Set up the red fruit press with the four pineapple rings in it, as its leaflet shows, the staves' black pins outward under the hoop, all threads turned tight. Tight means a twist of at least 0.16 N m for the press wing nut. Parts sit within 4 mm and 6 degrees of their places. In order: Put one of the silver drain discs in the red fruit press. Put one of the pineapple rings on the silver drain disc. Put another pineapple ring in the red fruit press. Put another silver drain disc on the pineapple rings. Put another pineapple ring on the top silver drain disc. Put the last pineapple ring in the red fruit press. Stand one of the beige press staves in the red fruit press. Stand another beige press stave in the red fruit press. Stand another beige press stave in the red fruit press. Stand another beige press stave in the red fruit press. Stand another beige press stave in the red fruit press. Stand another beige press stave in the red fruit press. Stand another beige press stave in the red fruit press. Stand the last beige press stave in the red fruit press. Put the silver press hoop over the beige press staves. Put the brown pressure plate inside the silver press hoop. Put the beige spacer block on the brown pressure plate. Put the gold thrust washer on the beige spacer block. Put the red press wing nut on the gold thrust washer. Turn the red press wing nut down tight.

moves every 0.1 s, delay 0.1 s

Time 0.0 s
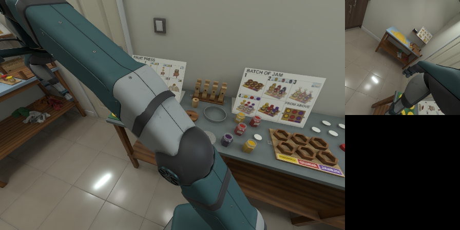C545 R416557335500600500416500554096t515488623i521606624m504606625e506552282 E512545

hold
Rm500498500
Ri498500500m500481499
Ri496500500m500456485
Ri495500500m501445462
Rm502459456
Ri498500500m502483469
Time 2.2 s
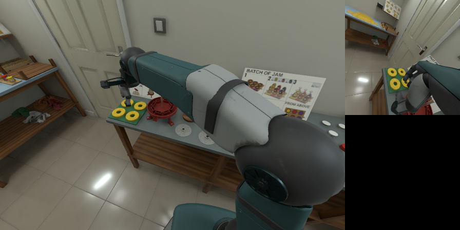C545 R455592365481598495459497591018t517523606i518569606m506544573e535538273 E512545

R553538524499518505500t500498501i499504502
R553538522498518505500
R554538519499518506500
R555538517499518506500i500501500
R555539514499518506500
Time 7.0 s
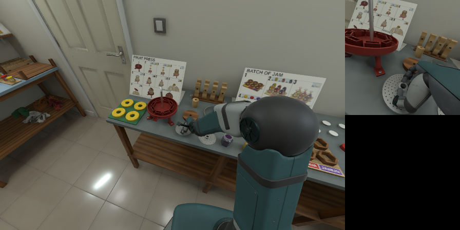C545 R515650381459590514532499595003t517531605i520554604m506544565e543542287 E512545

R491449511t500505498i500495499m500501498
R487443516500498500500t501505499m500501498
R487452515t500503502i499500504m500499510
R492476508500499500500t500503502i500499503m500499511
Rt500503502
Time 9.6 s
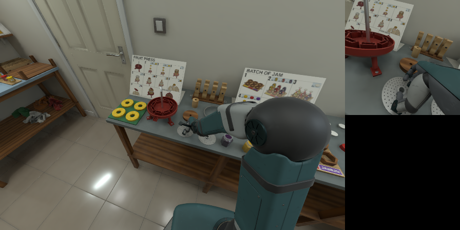C545 R519657379459590515534500594021t516522606i517572608m506544574e543542289 E512545

R500507500
hold
hold
Rt501504500i501495500
hold
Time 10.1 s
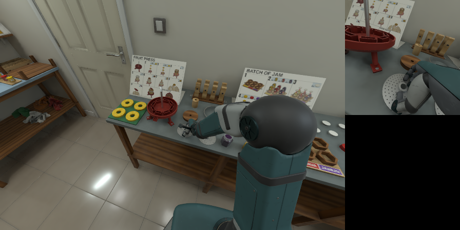C545 R519659379459590515534500594020t517522606i517571608m506544574e543543290 E512545

Ri500495500
Rt500503500i500495500
Ri500495500
Rt500502500i501495500
Ri501495500
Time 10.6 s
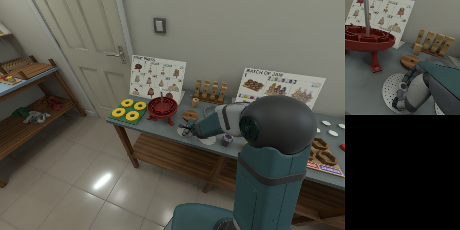C545 R519659379459590515534500594012t517527606i518563608m506544574e543543290 E512545

Rt500499500i500499500
Rt500502499i500498498m500500499
Rt500505498i501496497m500500497
Rt500507498i501494497
Rm500500497
Rt500506498i501492497m500500497
Rm500500497
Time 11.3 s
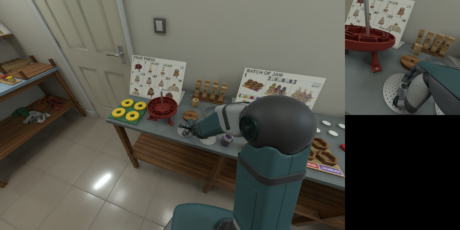C545 R519659379459590515534500594009t518530606i518562607m506544571e543543290 E512545

Rm500500497
hold
Rm500500497
R500495500
R500485500m500500497
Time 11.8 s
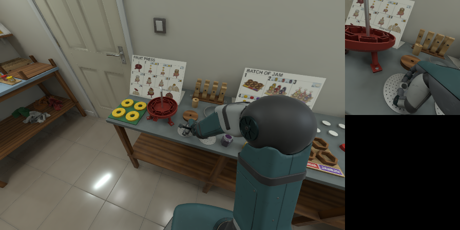C545 R519658379459590515534500594007t518531606i518562608m506544566e543543290 E512545

R497471504t501505498i501494498
R493458509500499500500t500504500i500496500m500501498
R488449515500498500500t500503500i500497500
R487455514500498500500t500501503i500499503m500499511
R493476508t500502502i500499503
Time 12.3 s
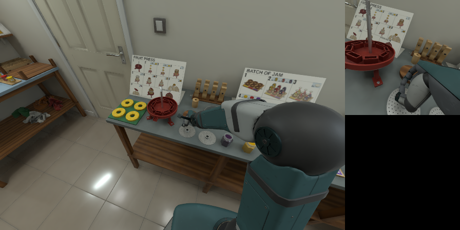C545 R515639384459590515532500595000t518538604i519552605m507545563e544539279 E512545

Rt500503502
Rt500504500
R500500500t499499500i499503500
R503505497t499486500i498516500
R508512494500501500500t498483501i497520499
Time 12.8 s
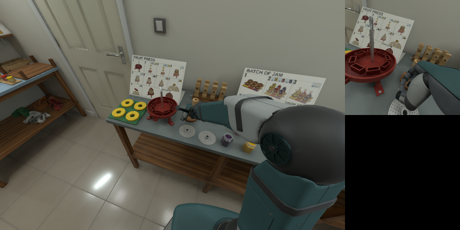C545 R515636384459590514532500595000t517536606i518557608m507543574e544539279 E512545

R512519490500502500500t499485501
R516525487500503500500
R515523488500503500500t500497499i500502500
R510517491500502500500
R506510495
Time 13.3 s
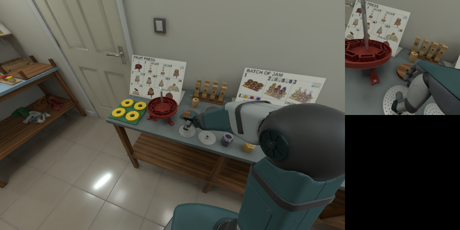C545 R521646379459590516536500593021t516522607i517573607m507543574e545539281 E512545

R504505498
hold
hold
hold
R500507500
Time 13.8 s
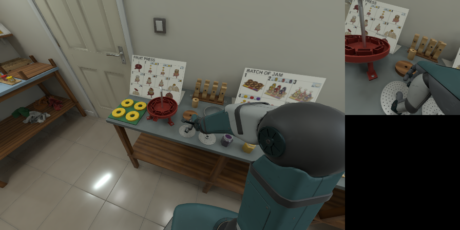C545 R522648378459590516536500593021t516522606i517573607m507543574e545539281 E512545

R500515499
R500519500
R500519500
R501516500
R501512499
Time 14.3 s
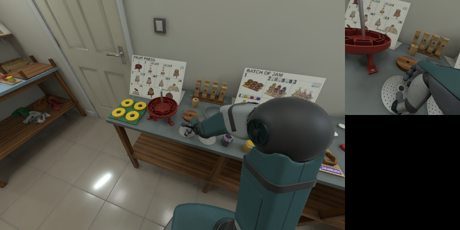C545 R522658378459590516536500593021t516522606i517573607m507543574e544542288 E512545

R500506499
R500502500
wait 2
Rt501505500i501495500
hold
Ri500495500
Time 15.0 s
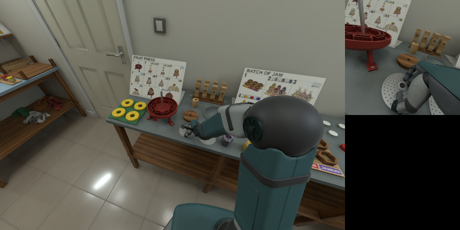C545 R522659378459590516536500593018t517523606i517570607m507543574e544543289 E512545

Ri500495500
Ri500495500
Rt500502500i501495500
Rt500503500i501495500
Ri500501500
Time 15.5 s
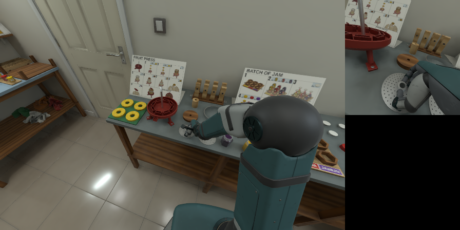C545 R522659378459590516536500593011t518528606i518564608m507543574e544543289 E512545

Rt500501500i500498499m500500499
Rt500504498i501495497m500500497
Rt500505498i501492497
Rt500503499i501495498m500500497
Rt499500500i500497499m500500497
Rm500500497
Rm500500497
Rm500500497
hold
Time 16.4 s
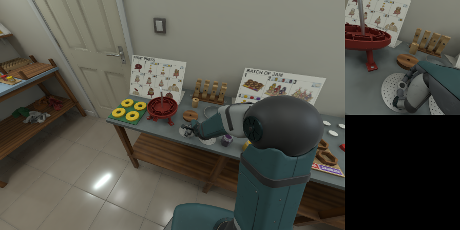C545 R522659378459590516536500593010t518528606i518563608m507543567e544543289 E512545

R500498500
R500494500t500501499m500501499
R500487500t500503499i501496499m500501499
R499480501
R495470506
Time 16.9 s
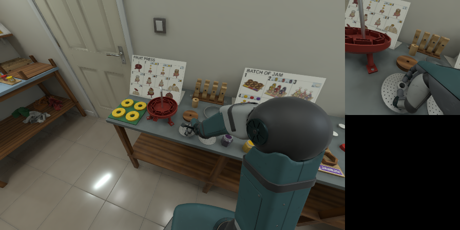C545 R522652379459590516536500593010t517529607i518563608m507544566e545541285 E512545

R489459513500498500500i500495498m500500499
R483451519500497500500t501504498i501494497m500500498
R480447523500496500500m500501498
R477446524500496500500t500505498i501493497
R475445524501496500500t500506497i501492496
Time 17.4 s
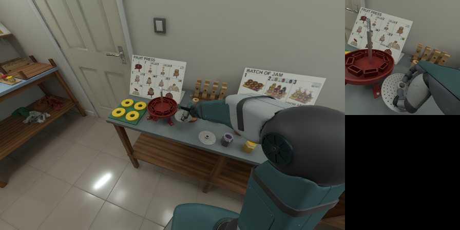C545 R513628388459590514531500595010t518529607i518563608m507545564e545538278 E512545

R474446524501496500500m500500499
R473447524500496500500
R470450525500496501500
R466453527500496501500
R463465528500495500500
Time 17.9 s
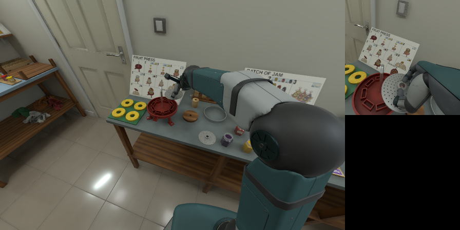C545 R498600402457590511524500597010t517529607i518563608m507545563e541541284 E512545

R461481529501495500500
R467496523501496501500
R480505513501498501500
R491507505
R496505502
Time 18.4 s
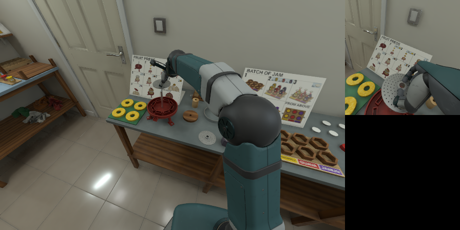C545 R484597412457590508518500598010t517529607i518563608m507545563e535547295 E512545

hold
hold
hold
hold
R500504499
R500508498
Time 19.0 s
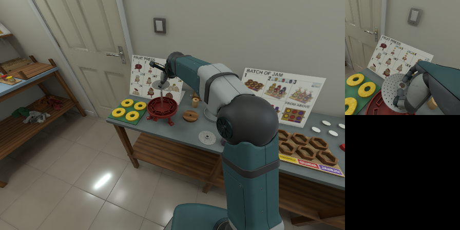C545 R483598412456590509518499598010t517529607i518563608m507545563e535547295 E512545

R500510499
R501510499
R501514500
R500519500
R500524500
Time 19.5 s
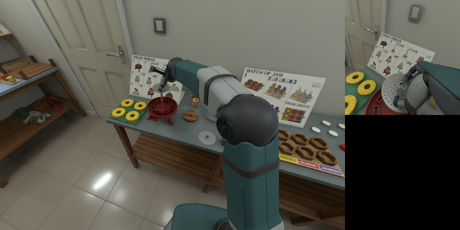C545 R483606412456590509518499598010t517529607i518563608m507545563e534547296 E512545

R500526500
R501526500
R501527500
R500527500
R500527500
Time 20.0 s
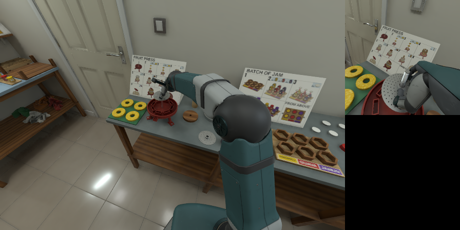C545 R483620412456590508518499598010t517529607i518563608m507545563e533549299 E512545

R501526499
R501526500
R500527500
R500526500
R501523500
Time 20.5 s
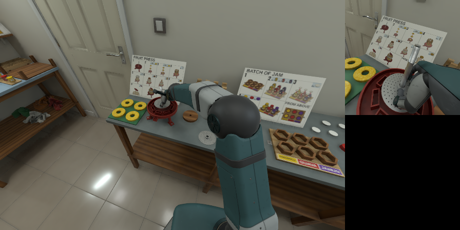C545 R483634412456590508518499598010t517529607i518563608m507545563e532552303 E512545

R501517500
R500510500
hold
hold
Rt501504498i501494498
